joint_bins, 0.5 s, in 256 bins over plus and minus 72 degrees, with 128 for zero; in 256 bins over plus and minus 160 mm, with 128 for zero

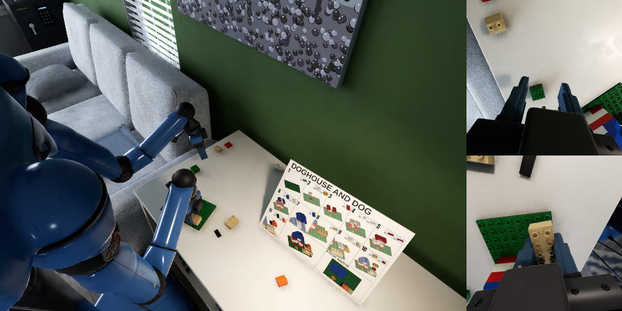R joints -35 2 109 0 -112 102, 376 -7 49, 0 0 -100, -92 -40 0, 30. L joints 2 21 94 10 -106 -24, 582 196 108, 16 -16 -97, -44 -89 8, 47. Torso joints 626. Base. Camera 126 -548 978, 45 53 -72, 76 -65 0

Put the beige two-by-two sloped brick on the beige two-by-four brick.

125 128 125 128 132 137 57 129 156 73 114 156 163 129 128 128 128 128
